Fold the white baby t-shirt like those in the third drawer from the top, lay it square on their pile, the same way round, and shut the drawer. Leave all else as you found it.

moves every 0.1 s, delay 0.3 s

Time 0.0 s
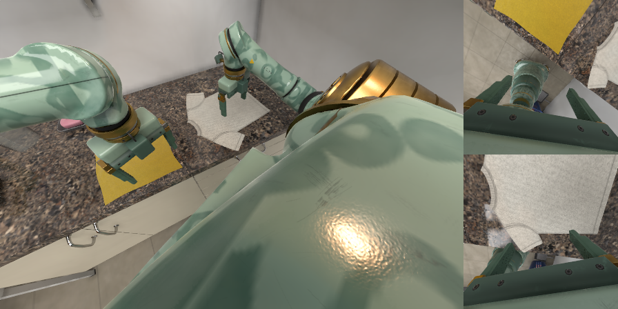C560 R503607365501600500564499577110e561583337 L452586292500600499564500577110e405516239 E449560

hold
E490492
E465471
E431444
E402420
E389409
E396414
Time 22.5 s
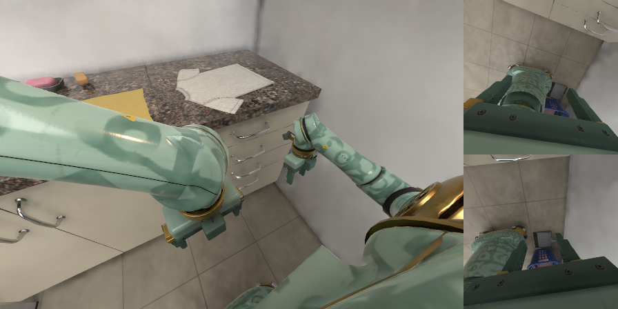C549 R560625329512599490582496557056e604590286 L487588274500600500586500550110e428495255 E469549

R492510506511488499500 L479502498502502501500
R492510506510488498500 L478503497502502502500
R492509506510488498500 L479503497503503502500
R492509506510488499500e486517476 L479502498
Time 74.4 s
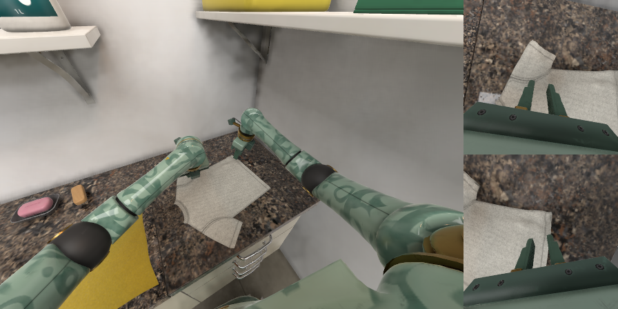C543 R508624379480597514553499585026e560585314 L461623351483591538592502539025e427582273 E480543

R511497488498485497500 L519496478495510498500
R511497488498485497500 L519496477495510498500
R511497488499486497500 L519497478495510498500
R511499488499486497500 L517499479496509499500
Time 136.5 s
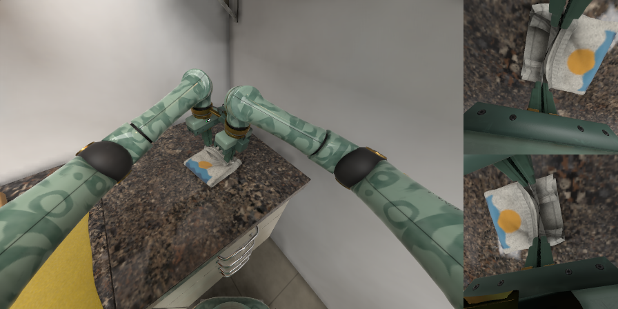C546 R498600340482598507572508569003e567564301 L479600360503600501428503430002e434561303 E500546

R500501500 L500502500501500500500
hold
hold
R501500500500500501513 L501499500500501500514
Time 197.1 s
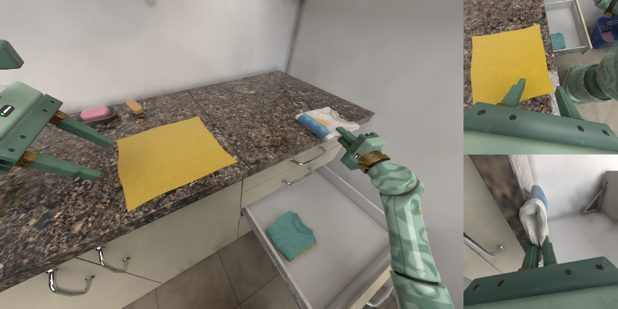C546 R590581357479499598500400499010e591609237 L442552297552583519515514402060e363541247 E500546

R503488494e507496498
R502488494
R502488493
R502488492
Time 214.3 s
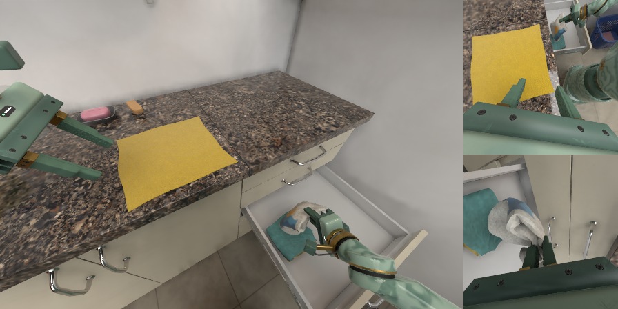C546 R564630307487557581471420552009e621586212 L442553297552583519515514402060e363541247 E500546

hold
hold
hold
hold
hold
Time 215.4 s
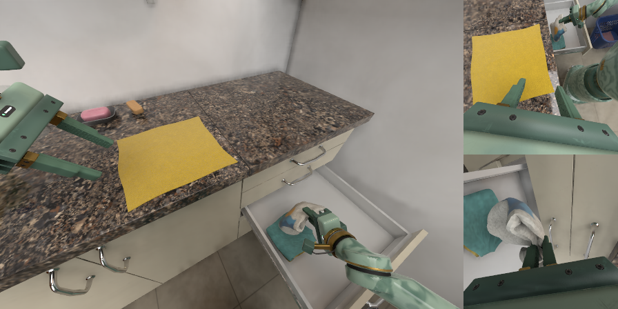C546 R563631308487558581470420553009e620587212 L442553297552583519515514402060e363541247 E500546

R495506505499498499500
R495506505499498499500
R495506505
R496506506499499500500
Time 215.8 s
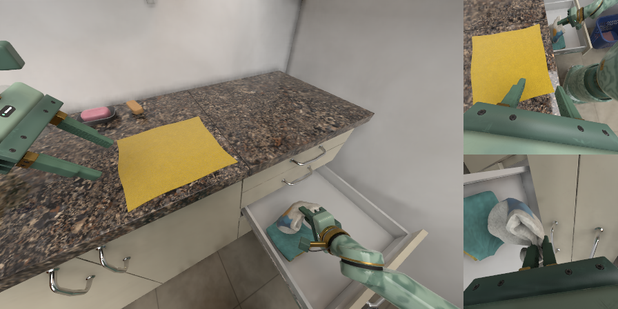C546 R562634309485559580469421553009e619589214 L442553297552583519515514402060e363541247 E500546

R496506506499499499500
R495505506
R495505507499499500500
R495505507499498500500
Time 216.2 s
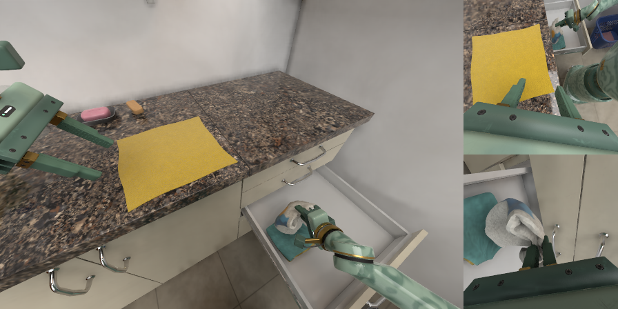C546 R560637312485560579468422553009e617591217 L442553297552583519515514402060e363541247 E500546

R496505507
R496505506
R495505506
R495505506499499499500
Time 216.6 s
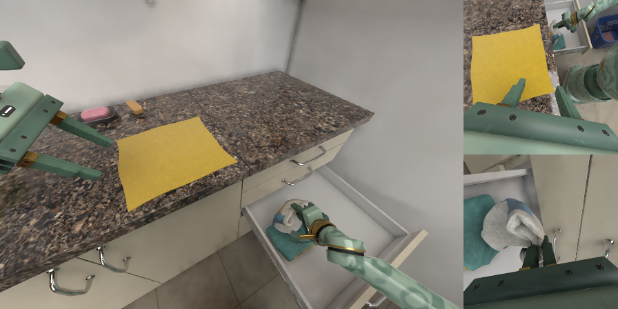C546 R558639315483561578466422553009e615593220 L442553297552583519515514402060e363541247 E500546

R496505506
R497504506
R496504506
R496504506
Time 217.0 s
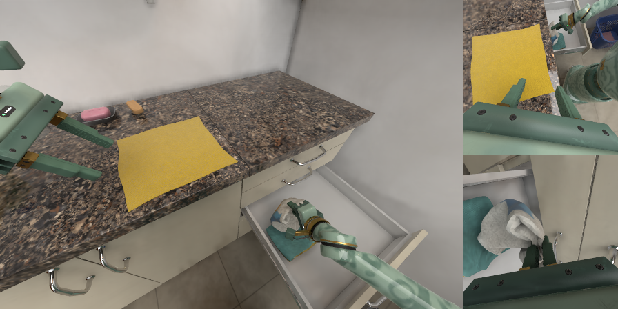C546 R556641318483561577465423554009e613596223 L442553297552583519515514402060e363541247 E500546

R496504505
R497503504
R499502502
hold
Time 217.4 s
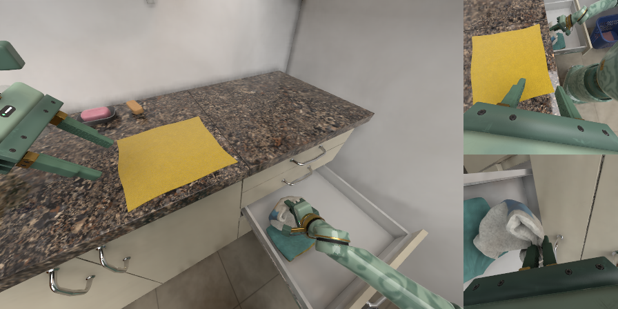C546 R554644321483561577465423554009e611598225 L442553297552583519515514402060e363541247 E500546

hold
hold
hold
hold
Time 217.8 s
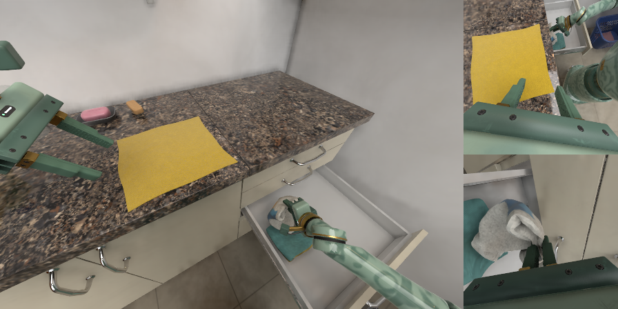C546 R554644322483561577465423554009e610599226 L442553297552583519515514402060e363541247 E500546

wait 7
R500503500
R500506500500499499500
R500508499
R500508498
R500508498
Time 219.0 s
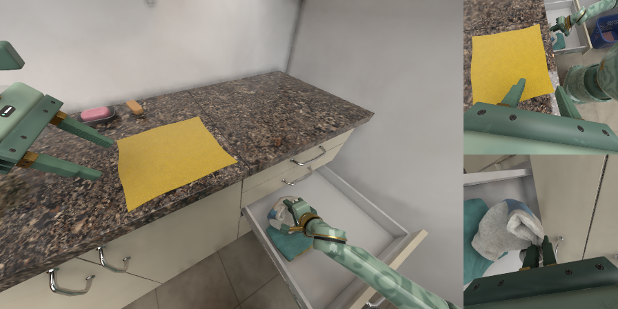C546 R554645322483561577465423554009e610599226 L442553297552583519515514402060e363541247 E500546

R501508498
R501508497
R502508495
R503508494
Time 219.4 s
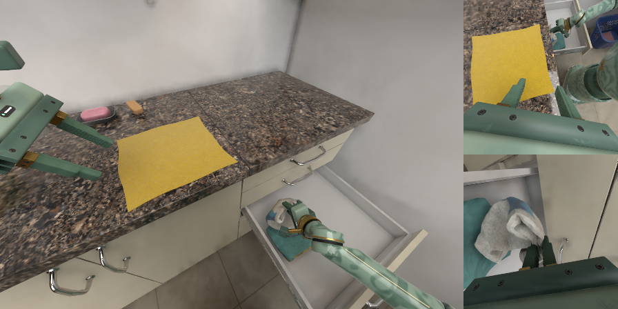C546 R554648321483562577464423553009e609599226 L442553297552583519515514402060e363541247 E500546

R504508494
R504506493
R504506492
R504506492
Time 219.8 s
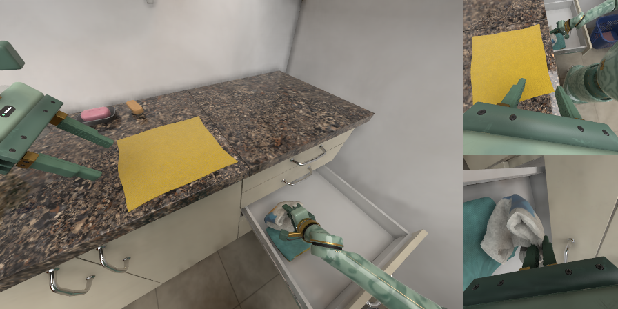C546 R555652320483562577464423553009e608600224 L442553297552583519515514402060e363541247 E500546

R505506492
R505505492
R505505492
R504504492
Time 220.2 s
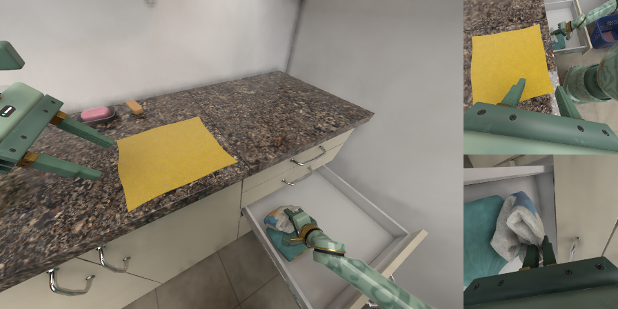C546 R556655317483562577464423553009e609599221 L442553297552583519515514402060e363541247 E500546

R504505492
R504504493
R504504493
R503503494
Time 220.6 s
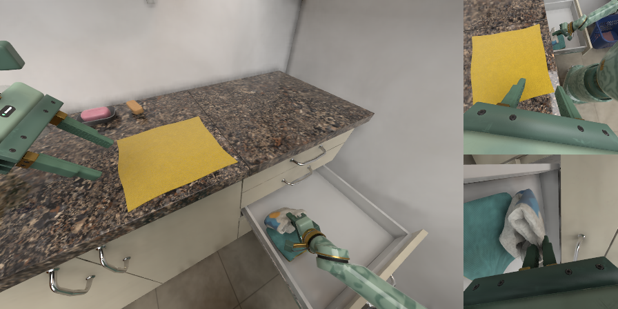C546 R558657313483562577464423553009e609599218 L442553297552583519515514402060e363541247 E500546

R503503495
R502502496
hold
hold
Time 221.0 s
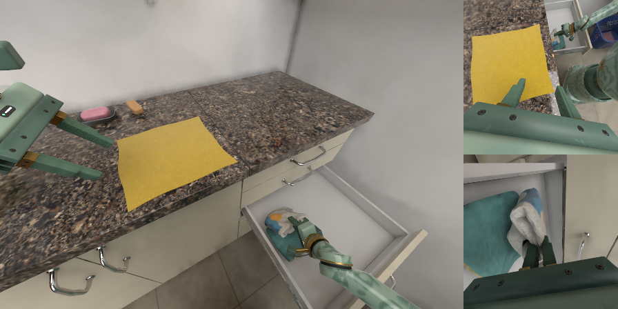C546 R560659311483561577464423553009e610598216 L442553297552583519515514402060e363541247 E500546

hold
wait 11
R501500498
R503501495
R504501493
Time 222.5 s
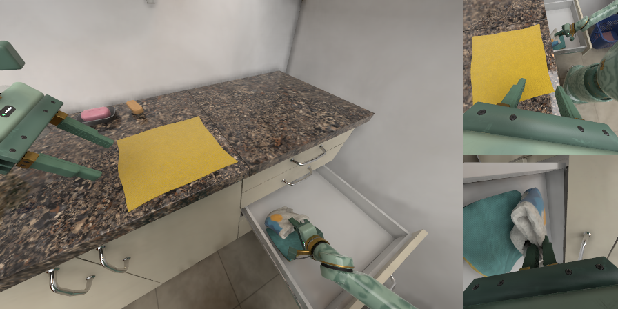C546 R560660310483561577464423553009e610598215 L442553297552583519515514402060e363541247 E500546

R504502493
R504502493
R504502493
R504502492
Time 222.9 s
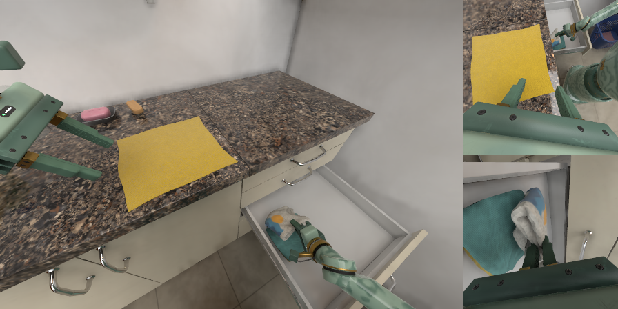C546 R561660308483562577464423553009e610597213 L442553297552583519515514402060e363541247 E500546

R504503493
R505503492
R505503492
R504503491
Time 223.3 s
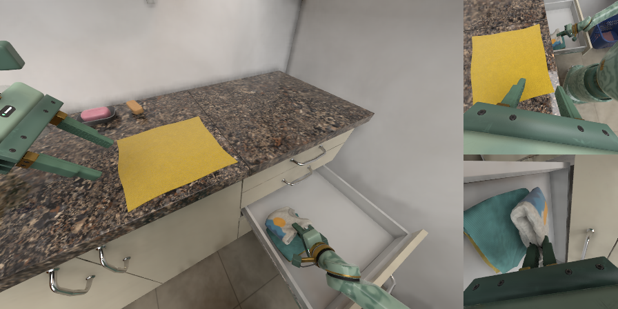C546 R563661305483561577464423553009e611596211 L442553297552583519515514402060e363541247 E500546

R504504491
R504504492499501500500
R504504492
R503505493
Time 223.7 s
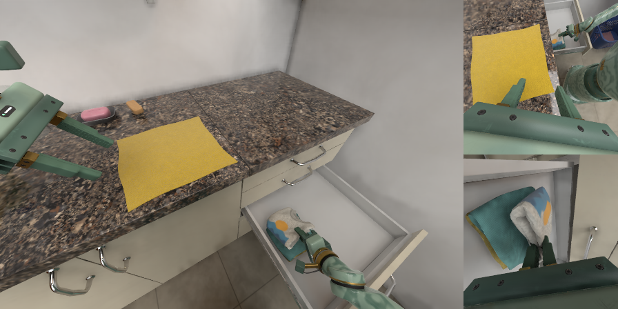C546 R565663301483561577464423553009e611595207 L442553297552583519515514402060e363541247 E500546

R503506493
R503506495
R503506495
R502506496
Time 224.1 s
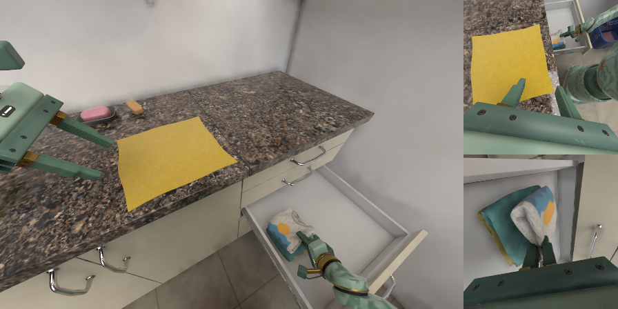C546 R566665298483562577465424554009e610595205 L442553297552583519515514402060e363541247 E500546

R501506496
R502507497
R502506497
hold
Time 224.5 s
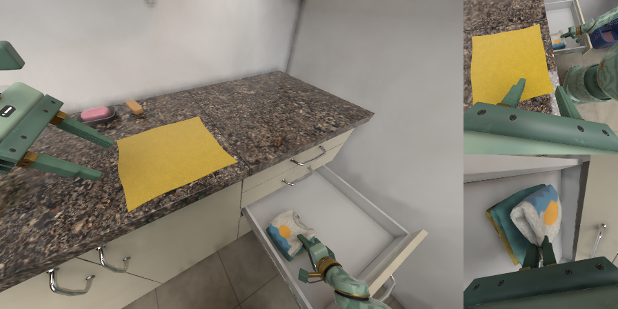C546 R567667297483562577465423554009e609595203 L442553297552583519515514402060e363541247 E500546

R500501499
hold
hold
hold
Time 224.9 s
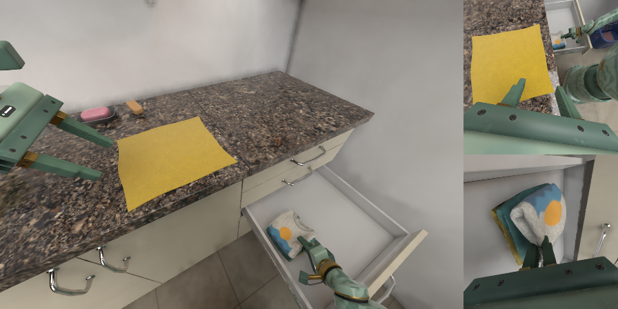C546 R568669296483562577465423554009e608596202 L442553297552583519515514402060e363541247 E500546

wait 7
R501501499
R501503498
R500503498
R500503498
R500504498501499499500
R501504498
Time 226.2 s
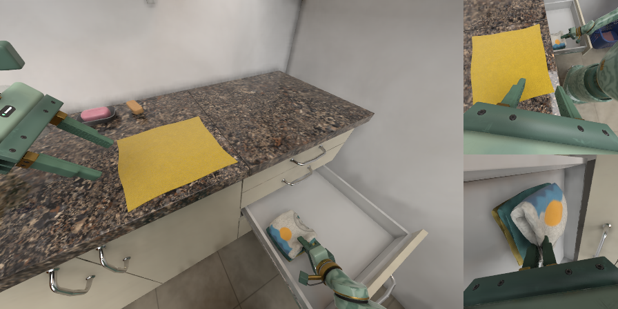C546 R568670295483562577465424554009e607597201 L442553297552583519515514402060e363541247 E500546

R500502498500500500500
hold
hold
hold
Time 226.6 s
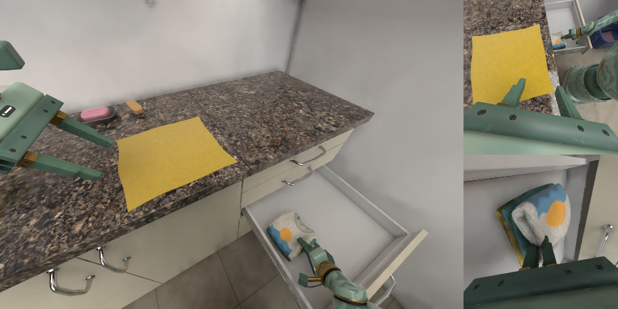C546 R568672295483561577464423553009e605597200 L442553297552583519515514402060e363541247 E500546

hold
R501500499500500500523
hold
R500500500
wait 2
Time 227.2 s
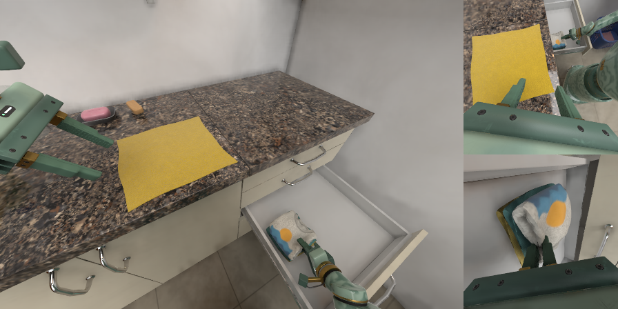C546 R568672295483561577465423553012e605597200 L442553297552583519515514402060e363541247 E500546

R501501498
R501500496
R501500495
R501499495
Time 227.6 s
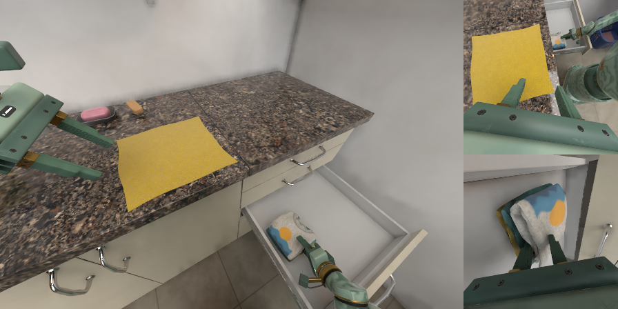C546 R568671295483561577465423553031e605597200 L442553297552583519515514402060e363541247 E500546

R502499494499500500500
R502499494
R502498493
R501497492
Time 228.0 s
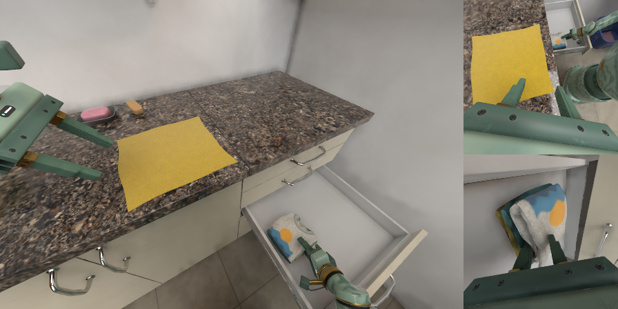C546 R568671293483561577465423553031e605597198 L442553297552583519515514402060e363541247 E500546

R502496492499500499500
R502496492
R502496492
R502495492499500500500
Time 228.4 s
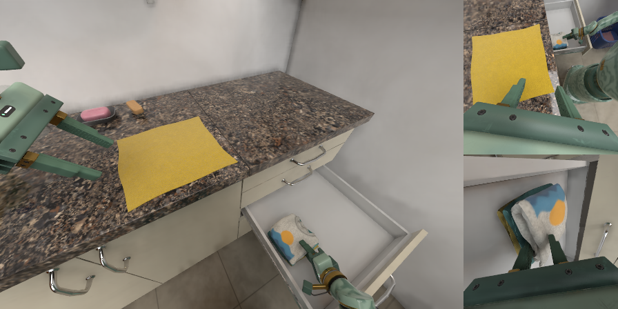C546 R569670290483562577465423554032e606595196 L442553297552583519515514402060e363541247 E500546

R502491492498500499500
R503486491497500498500
R504483491497500498500
R503484491497500498500
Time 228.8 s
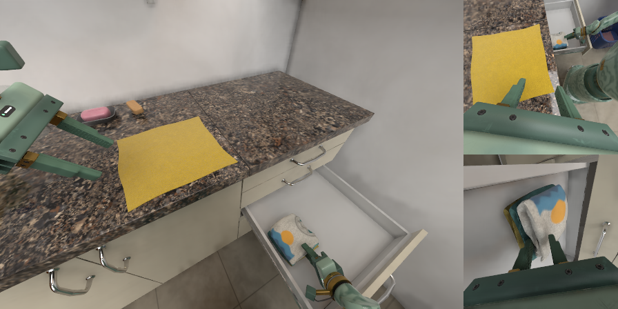C546 R570669287483563576464425555032e608592194 L442553297552583519515514402060e363541247 E500546

R502489495
R501496498
hold
hold
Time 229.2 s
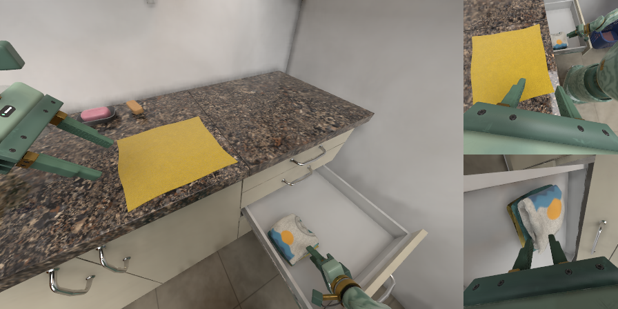C546 R571662283485567573462428558032e614586194 L442553297552583519515514402060e363541247 E500546

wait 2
R505491498498501500500
R511482497496502500500
R514479496496503501500
R515480496496503501500
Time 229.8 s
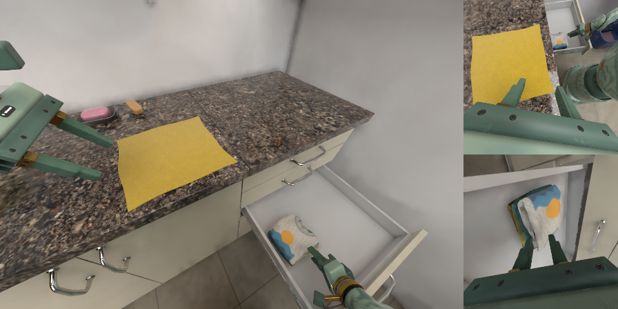C546 R571661282485567573461429558032e615585194 L442553297552583519515514402060e363541247 E500546

R518482496496502500500
R521484496497501498500
R525486495498501498500
R528488494498501498500
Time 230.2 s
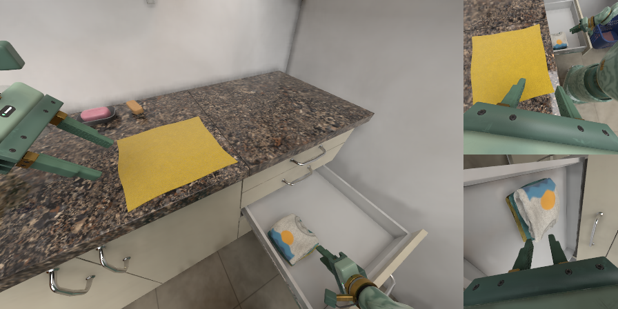C546 R576654281487571569464432564032e623576196 L442553297552583519515514402060e363541247 E500546

R530491493497500498500
R532493493497500498500
R534494491498501497500
R535495489499501497500
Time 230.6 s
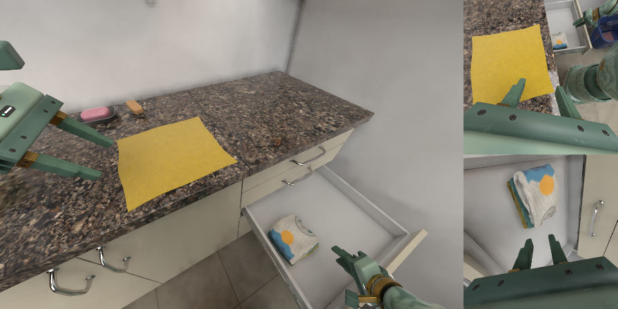C546 R586648279490574566464435567032e630563199 L442553297552583519515514402060e363541247 E500546

R534496487499501498500e495485480 Le500499500
R533498487498501498500e490494475
R532501486498501498500e487499470
R531503484e487501474
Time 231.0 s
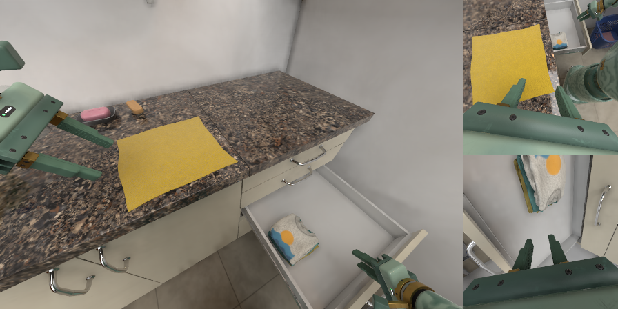C546 R599645275492577563462439569032e632551197 L442553297552583519515514402060e363541247 E500546

R529507483500500499500e489502480
R527510483e492503487
R525514483
R522516483502500500500
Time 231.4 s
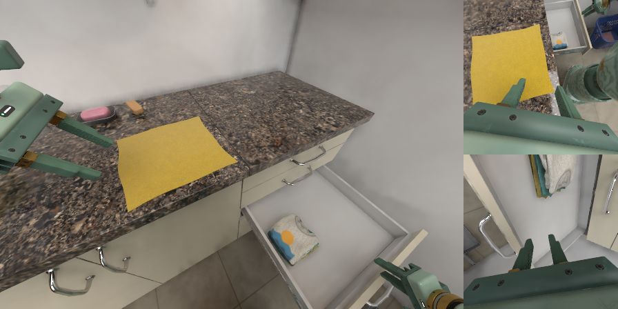C546 R613645270494578562462441571032e627549187 L442553297552583519515514402060e363541247 E500546

R518520484503500501500
R514522485503500502500
R510524486504500503500
R506525488506500504500
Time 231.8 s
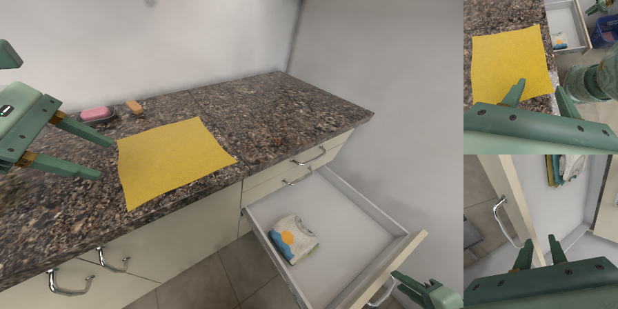C546 R624651263494577563462440570032e625550183 L442552297552583519515514402060e363540247 E500546

R503526491507500504500
R501526493507500504500
R500525495507500504500
R499524497507500504500
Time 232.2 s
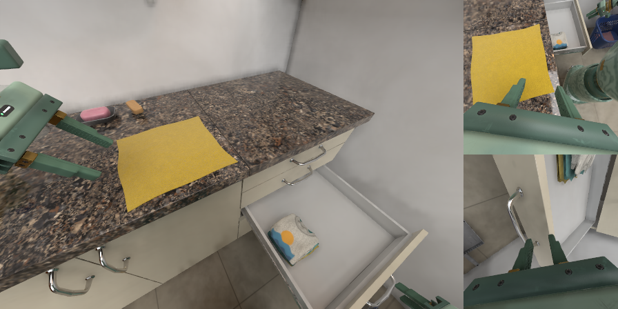C546 R629660257491572568465433566032e623559183 L442552297552583519515514402060e363540247 E500546

R499523499507500504500
R499522501506500504500
R498517507
R497513512
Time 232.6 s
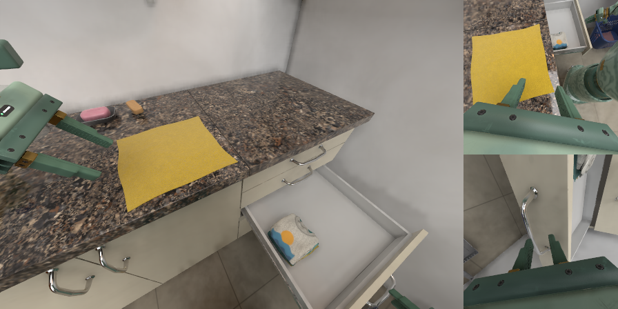C546 R630671255487564576469425558032e619572185 L442552297552583519515514402060e363540247 E500546

R497509512
R498507509500500500500
hold
hold
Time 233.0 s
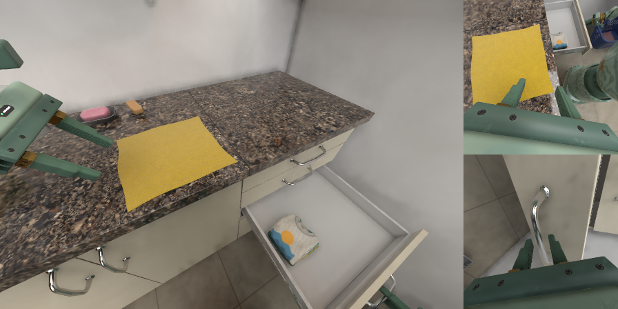C546 R630679258485559580471420553032e615582190 L442552297552583519515514402060e363540247 E500546

hold
hold
R500500500500500500468
hold
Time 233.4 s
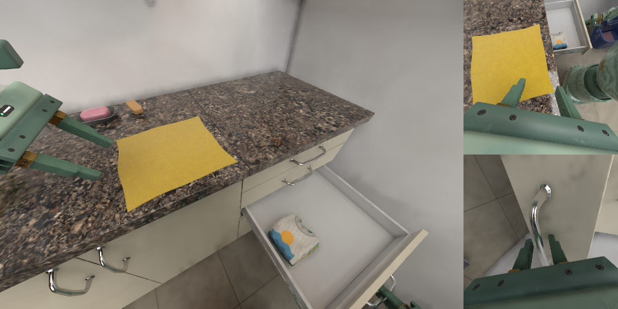C546 R629680260485559580471420553032e615584192 L442552297552583519515514402060e363540247 E500546

hold
hold
hold
hold
R500500501
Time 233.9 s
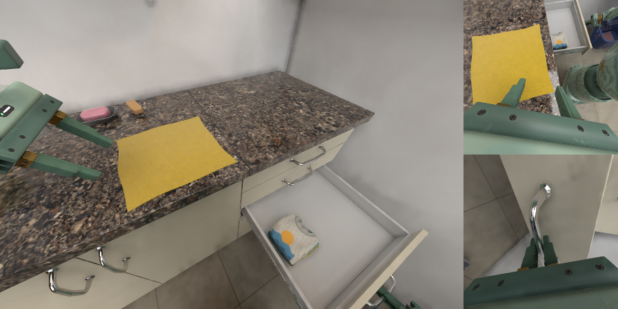C546 R629680260485559580472420553012e615584192 L442552297552583519515514402060e363540247 E500546

R499499502
R498499504
R497499506
R495499509
R494499511
R494500512
R493500513
